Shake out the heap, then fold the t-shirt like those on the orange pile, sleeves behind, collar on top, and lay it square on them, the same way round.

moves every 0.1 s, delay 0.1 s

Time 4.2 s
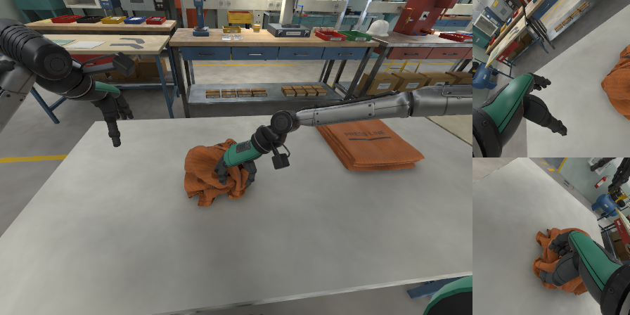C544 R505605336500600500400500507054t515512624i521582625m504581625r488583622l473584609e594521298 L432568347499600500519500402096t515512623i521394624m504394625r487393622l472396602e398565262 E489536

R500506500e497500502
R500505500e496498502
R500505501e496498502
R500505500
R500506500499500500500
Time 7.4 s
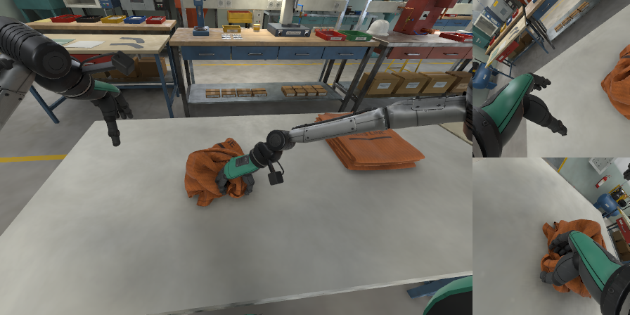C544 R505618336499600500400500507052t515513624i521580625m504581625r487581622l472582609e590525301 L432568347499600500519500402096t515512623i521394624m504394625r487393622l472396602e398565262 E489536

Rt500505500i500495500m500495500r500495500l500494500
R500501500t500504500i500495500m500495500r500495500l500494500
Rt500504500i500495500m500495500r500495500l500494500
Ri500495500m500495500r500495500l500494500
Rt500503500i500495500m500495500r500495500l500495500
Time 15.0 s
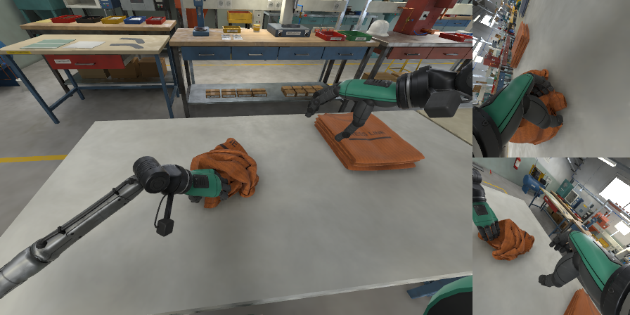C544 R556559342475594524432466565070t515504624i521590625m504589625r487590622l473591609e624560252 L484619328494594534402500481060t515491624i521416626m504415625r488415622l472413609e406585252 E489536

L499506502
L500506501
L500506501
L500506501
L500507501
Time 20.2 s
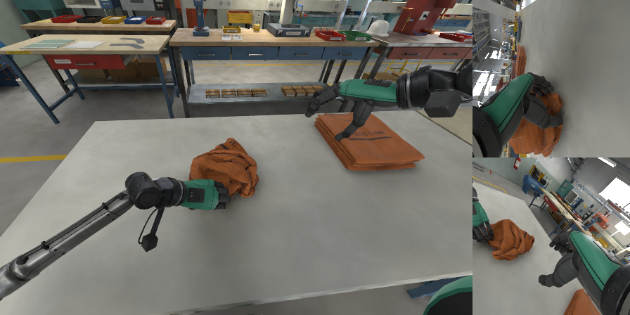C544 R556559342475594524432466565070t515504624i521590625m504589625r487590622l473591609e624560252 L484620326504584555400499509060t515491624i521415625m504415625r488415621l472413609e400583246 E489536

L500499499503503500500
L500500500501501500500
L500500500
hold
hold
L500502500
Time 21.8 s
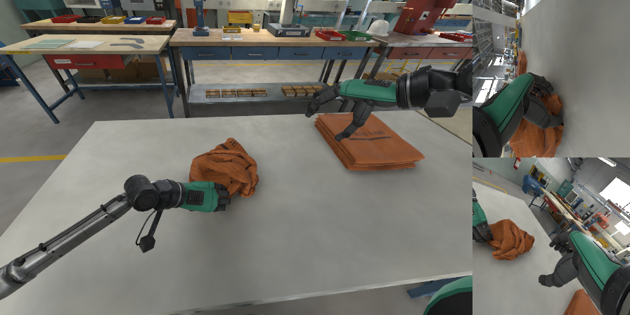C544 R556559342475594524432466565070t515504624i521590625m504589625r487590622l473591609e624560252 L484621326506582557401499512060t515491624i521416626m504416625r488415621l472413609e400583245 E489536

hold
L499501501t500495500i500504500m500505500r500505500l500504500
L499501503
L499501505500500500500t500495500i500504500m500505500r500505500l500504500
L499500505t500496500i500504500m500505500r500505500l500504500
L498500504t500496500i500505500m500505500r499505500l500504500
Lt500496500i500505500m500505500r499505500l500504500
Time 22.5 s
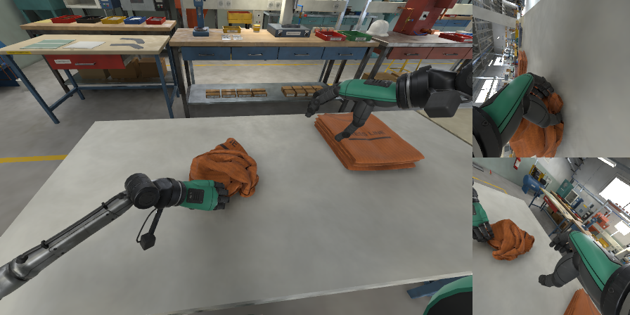C544 R556559342475594524432466565070t515504624i521590625m504589625r487590622l473591609e624560252 L484621328506582556401500512048t515485624i521420626m504423625r488422622l473420609e400583246 E489536

L500500501t500496500i500505500m499505500r500505500l500504500
Lt500496500i500506500m499505500r500505500l500504500
Lt500496500i500506500m500505500r500505500l500504500
Lt500496500i501506500m500505500r500505500l500504500
Lt500496500i501507500m500505500r500505500l500504500
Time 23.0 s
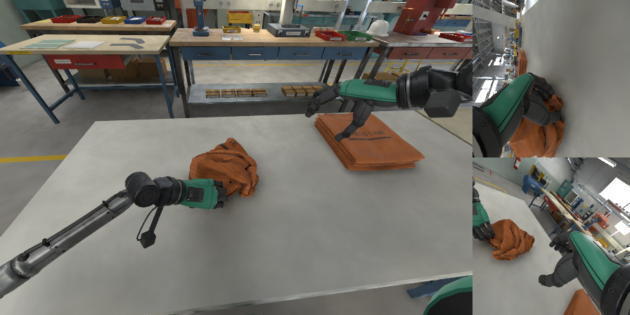C544 R556559342475594524432466565070t515504624i521590625m504589625r487590622l473591609e624560252 L484621329506582557401499512035t515479624i520428626m504430625r487429622l472426609e400583247 E489536

Lt500496500i501507500m500505500r500505500l500505500
Lt500495500i500507500m500505500r500505500l500505500
Lt499495500i500507500m500505500r500505500l500505500
Lt499495500i500507500m500506500r500505500l500505500
Lt500495500i500508499m500506500r500505500l500505500
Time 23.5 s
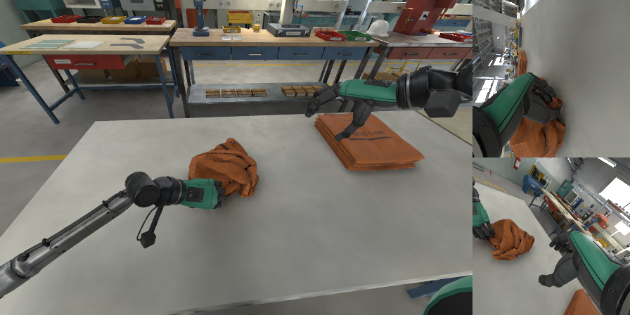C544 R556559342475594524432466565070t515504624i521590625m504589625r487590622l473591609e624560252 L484621328506582557401500512020t515473625i521437626m504437626r487437622l472433609e400583247 E489536

Lt500495500i500508499m500506500r500505500l500506500
Lt500494500i500507500m500506500r500505500l500506500
Lt500494500i500506500m500506500r500505500l500506500
Lt500493499i500507499m500507499r500505500l500506500
Lt500493499i500508498m500507499r500506500l500506500
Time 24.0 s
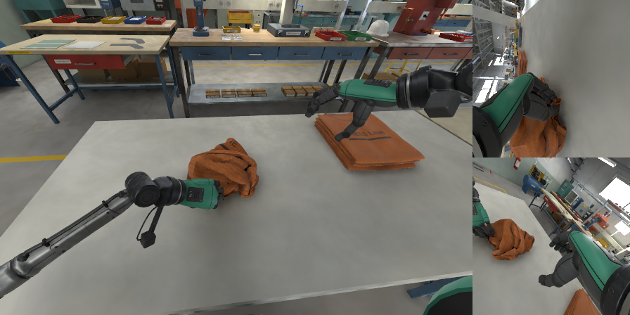C544 R556559342475594524432466565070t515504624i521590625m504589625r487590622l473591609e624560252 L484621329506582557401499512006t515467625i521446626m504445626r487444622l472442610e400583247 E489536

Lt500492499m500507499r500506500l500506500
Lt501496499i500503499m500502499r500507500l500506500
Lt502479493i499512496m501506497
Lt505463482i497521490m502511494
Lt507453472i496528486m502514492
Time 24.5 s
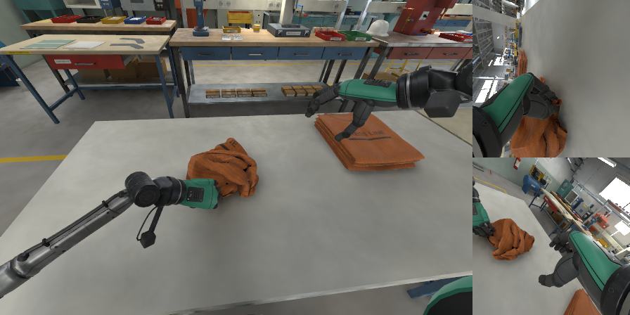C544 R556559342475594524432466565070t515504624i521590625m504589625r487590622l473591609e624560252 L484620329506582557401499512000t515465625i522448626m504450626r487453622l472450610e400583247 E489536

hold
hold
Lm502513493
hold
hold
L500496501499499499500i496527485
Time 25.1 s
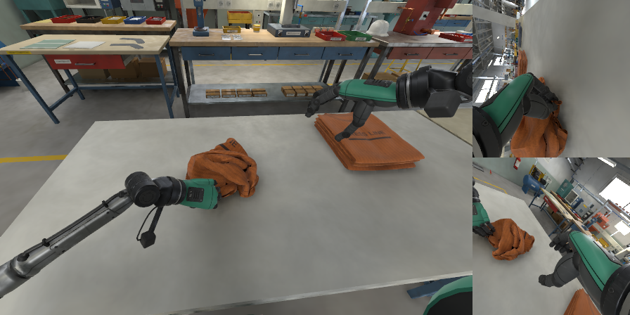C544 R556559342475594524432466565070t515504624i521590625m504589625r487590622l473591609e624560252 L484621329506582557401499512000t514462624i522449626m503453625r487453622l472451610e400583247 E489536

L500487502497496498500
L500474504496493497500
L499462505496493497500t506463480i496524488m502509495
L499456505496494497500t505471487i497520491m502506497
L499456506496493497500t504478492i497516494m501504498
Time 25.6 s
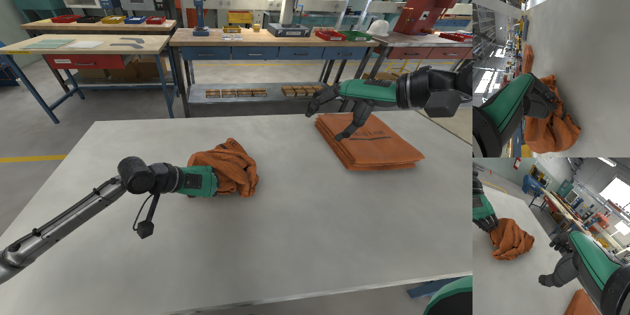C544 R556559342475594524432466565070t515504624i521590625m504589625r487590622l473591609e624560252 L484606330505585552400504502000t514461624i522448626m504454625r487453622l472451610e400580250 E489536

L499456508496492495500
L497456509495491492500
L496456510495491492500t506476491i502518493m501506497
L496457511496492492500
L496457512497493493500
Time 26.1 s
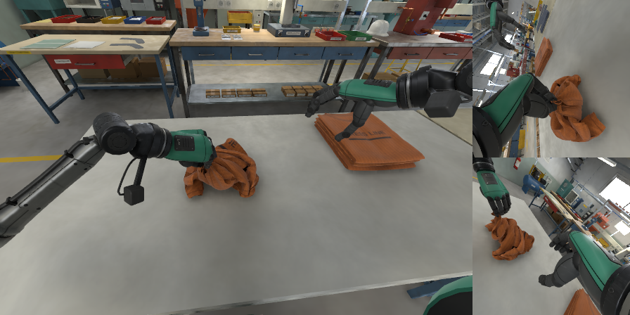C544 R556559342475594524432466565070t515504624i521590625m504589625r487590622l473591609e624560252 L482583335508589546402516486000t513461625i524450626m504455624r487453622l472451610e401575257 E489536

L496458512497493494500i495515494
L496458512497493494500
L495457511497493494500i493512495
L495457511497494494500
L495457511497494494500i495514494
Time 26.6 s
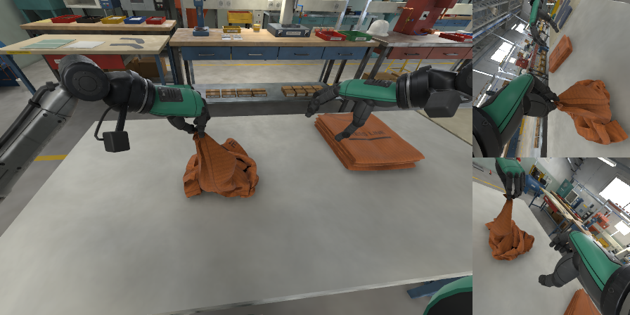C544 R556559342475594524432466565070t515504624i521590625m504589625r487590622l473591609e624560252 L480561341513590542407526473000t510459624i520449626m504452626r487453622l472451610e403567265 E489536

L495457511497494494500
L496457510497494494500
L495457510497493494500
L495457509498493493500
L495457508499494492500
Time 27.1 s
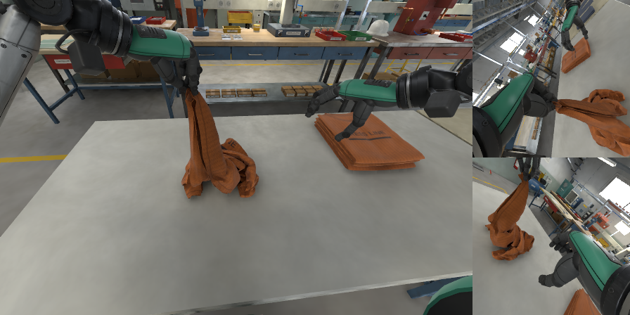C544 R556559342475594524432466565070t515504624i521590625m504589625r487590622l473591609e624560252 L478538347519590538415534460000t509459624i520449626m504452626r487453622l472451610e406557273 E489536

L495457507500495492500
L494457507500496492500
L494457506501496492500
L493457506501496492500
L493457506501495492500t508476490i500517493m501508496
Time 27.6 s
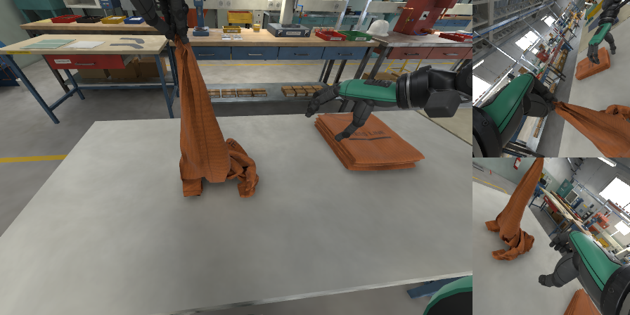C544 R556559342475594524432466565070t515504624i521590625m504589625r487590622l473591609e624560252 L475515350529587540424546454000t509459624i520449626m504452626r487453622l472451610e409547278 E489536

L493456505501495492500t509472487i499519491m501509495
L492457505501496492500t510468484i499522490m502511494
L492457505501496491500t511464480i498524488
L492457504501496491500t510461477i496525487m503512493
L492457504500495492500t511458473i495527485m503513492
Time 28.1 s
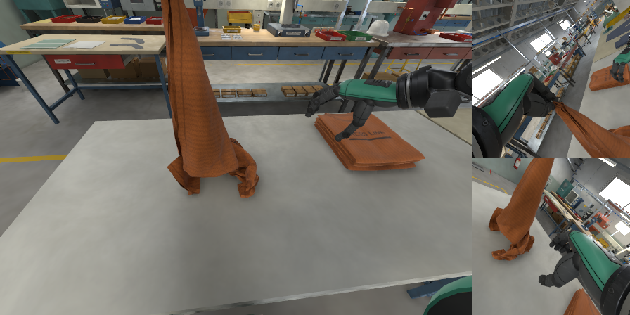C544 R556559342475594524432466565070t515504624i521590625m504589625r487590622l473591609e624560251 L472492353539582543436557449000t510458624i522450626m502453625r487453622l472451610e413535281 E489536

L492457503500495492500
L493463503501496493500i495527485
L495471502501497494500
L497482501
L498492500
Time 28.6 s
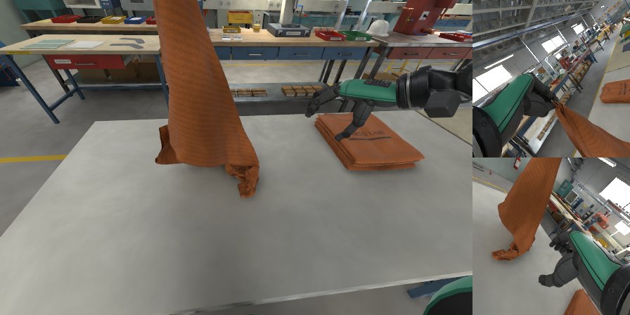C544 R556559342475594524432466565070t515504624i521590625m504589625r487590622l473591609e624560252 L469475355545577546446564445000t511457623i523450626m504452626r487453622l472451610e416525281 E489536

hold
hold
hold
L500499499
R500496499 L500495499
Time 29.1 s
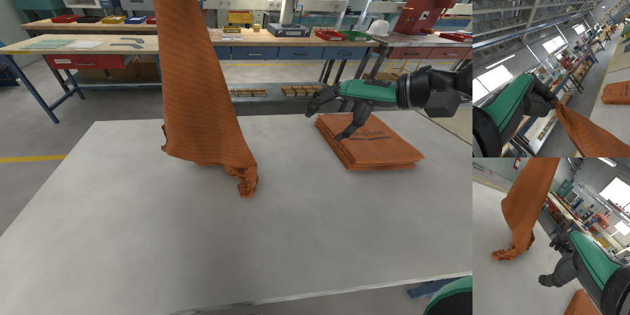C544 R556559342475594524432466565070t515504624i521590625m504589625r487590622l473591609e624560252 L469474355545577546446564445000t511457623i523450626m504452626r487453622l472451610e416524281 E489536

R500490499e497497501 L500490498e501491498
R500484499e496492501 L501484497e503486497
R500479499501500500500e497485500 L501478496501500500500e505480496
R500477498e498482500 L500477498e507478496
R501472499e499477501 L500471499e508472496
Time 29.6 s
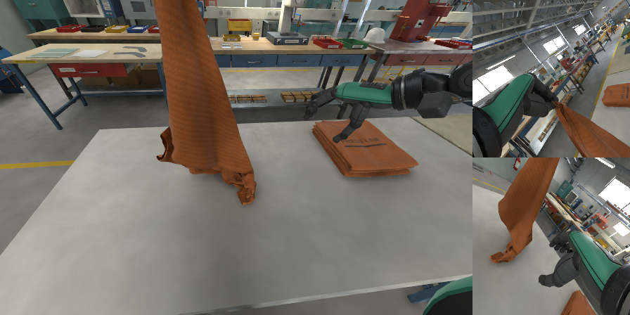C542 R555559345475594524432466565070t515504624i521590625m504589625r487590622l473591609e622563256 L468474357545576547446564446000t511457623i523450626m504452626r487453622l472451610e418525283 E489536

R500473500e499477501 L500473500e507473496
R500478500e499478500 L500478501e505477496
R500479500e499479499 L499479501e504478496
R500479500e499479499 L499479500e504478496
R500478500e499479499 L500478500e504478497
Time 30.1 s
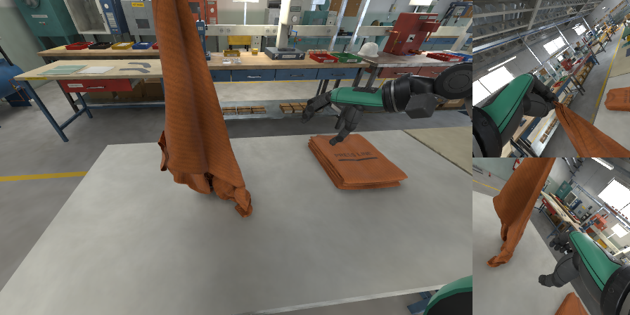C540 R554559349475594524432466565070t515504624i521590625m504589625r487590622l473591609e621564261 L467475362545577546446564445000t511457623i523450626m504452626r487453622l472451610e420524285 E489536

R500478500e499479499 L500478500e504477497
R500478500e499479500 L500478500e503477497
R500479500e499480500 L500479501e503478497
R500481500e499481499 L500480501e503480498
R500479500e499480500 L500479500e503479498
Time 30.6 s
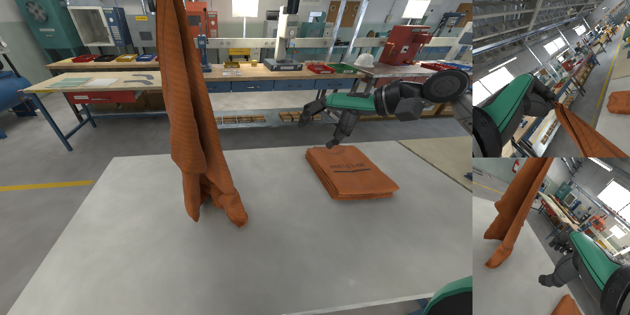C538 R554560352475594524432466565070t515504624i521590625m504589625r487590622l473591609e619565264 L466476366545577547446564446000t511457623i523450626m504452626r487453622l472451610e421524287 E489536

R500480500e498481500 L500481500e503480498
R500480500e498481500 L500480500e503480499
R500479500e498480500 L500478500e503478499
R500479500e498480500 L500478500e503477499
R500480500e498481501 L499479501e503479499
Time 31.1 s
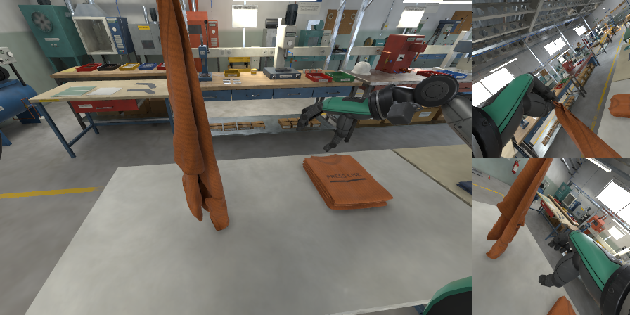C537 R553562355475594524432466565070t515504624i521590625m504589625r487590622l473591609e618567266 L466477368544577547446564446000t511457623i523450626m504452626r487453622l472451610e423525288 E489536

R500482500e498483500 L499482501e502482500
R500486500e497486499 L499487500e501487501
R499492500e497492499 L500492500
Re498499500 L500497500499500499500
R500501500499500500500
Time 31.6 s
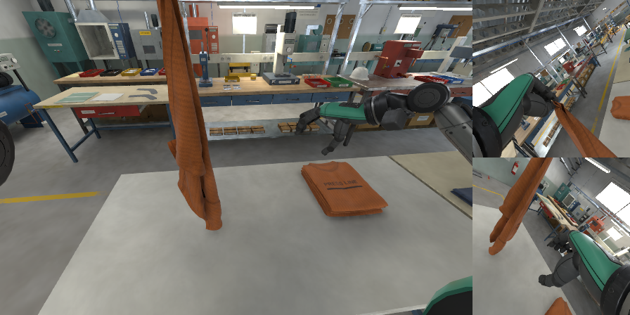C536 R553564356475594524432466565070t515504624i521590625m504589625r487590622l473591609e617570266 L466480369545577546447564445000t511457623i523450626m504452626r487453622l472451610e423528289 E489536

R501499500 L500499500500500500500
hold
hold
hold
hold
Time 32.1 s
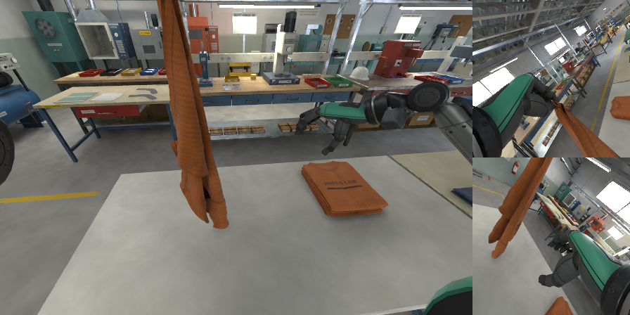C536 R553564356475594523432466565070t515504624i521590625m504589625r487590622l473591609e617569267 L466479369545577546446564445000t511457623i523450626m504452626r487453622l472451610e423527289 E489536

hold
hold
hold
hold
hold
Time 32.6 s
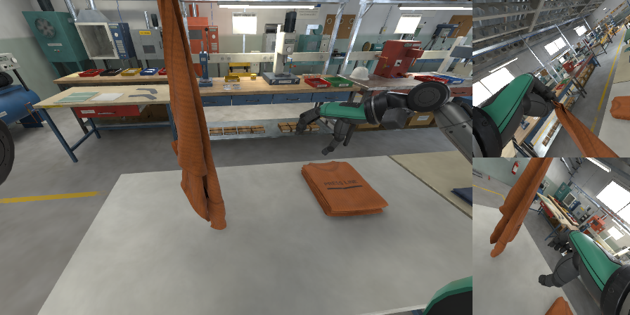C536 R553564356475594523432466565070t515504624i521590625m504589625r487590622l473591609e617569267 L466479369545577546446564445000t511457623i523450626m504452626r487453622l472451610e423527289 E489536

hold
hold
hold
hold
hold
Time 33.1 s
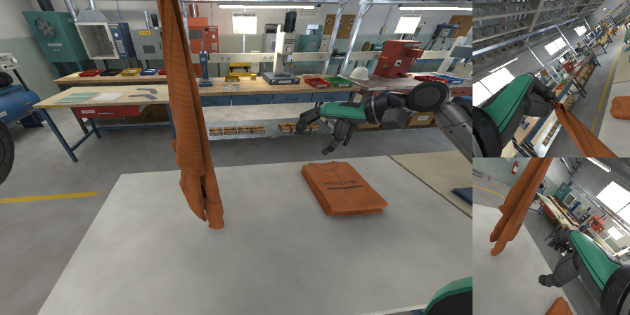C536 R553564356475594523432466565070t515504624i521590625m504589625r487590622l473591609e617569267 L466479369545577546446564445000t511457623i523450626m504452626r487453622l472451610e423527289 E489536

hold
hold
hold
hold
hold
hold
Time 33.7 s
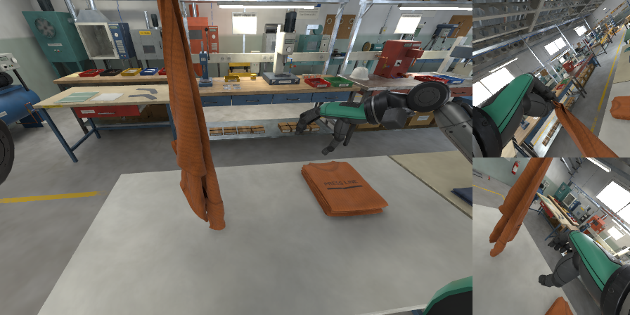C536 R553564356475594523432466565070t515504624i521590625m504589625r487590622l473591609e617569267 L466479369545577546447564445000t511457623i523450626m504452626r487453622l472451610e423527289 E489536

hold
L500499499
hold
hold
hold
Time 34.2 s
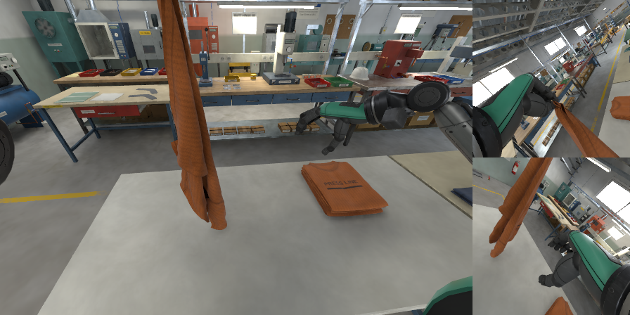C536 R553564356475594523432466565070t515504624i521590625m504589625r487590622l473591609e617569267 L466479369545577546446564445000t511457623i523450626m504452626r487453622l472451610e423527289 E489536

hold
hold
hold
hold
hold
hold
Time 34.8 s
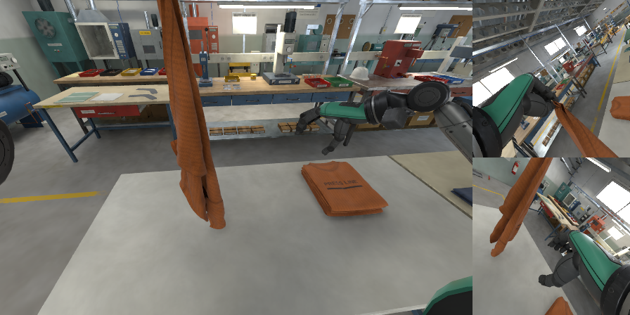C536 R553564356475594523432466565070t515504624i521590625m504589625r487590622l473591609e617569267 L466479369545577546447564445000t511457623i523450626m504452626r487453622l472451610e423527289 E489536

hold
R498501498501500501500 L501498499500497500500
R496502496502500502500 L502497499500494500500
R494504494503501503500 L503497499501491500500e491502497
R493505493504501504500 L504497499501489500500
R492505492504501504500 L504497499500488500500
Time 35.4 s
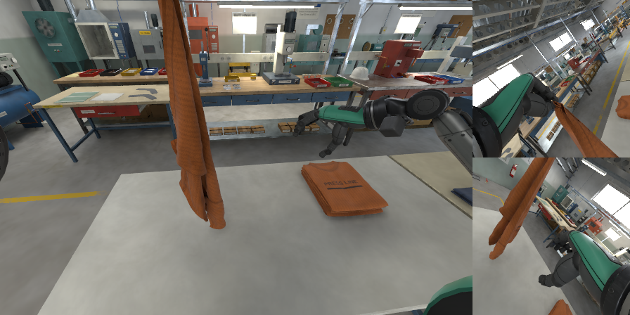C536 R551565354472592527434461564070t515504624i521590625m504589625r487590622l473591609e615574263 L467479369539576552453565440000t511457623i523450626m504452626r487453622l472451610e421528288 E489536

R492505492504501504500 L504496499500488499500
R492505493504501504500 L504496499501488499500
R493505493504501503500 L504496499501488500500
R493506493504500503500 L505497500500488500500
R492506493504500504500 L505496499500488500500
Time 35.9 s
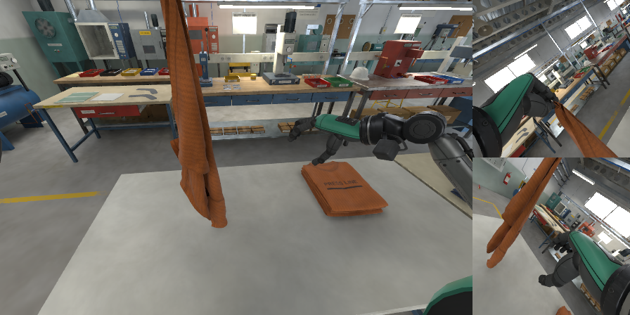C536 R546568350466588535438452562070t515504624i521590625m504589625r487590622l473591609e612582257 L468477369527576559468565431000t511457623i523450626m504452626r487453622l472451610e421528288 E489536

R492506492504501504500 L505497499500488500500t511459474
R492505492504501504500 L505497499501489500500
R492505493504501504500 L504496500501489500500
R493505493504501504500 L504496500500488501500e500487497
R492505493504500504500 L504497500500488501500e497484495
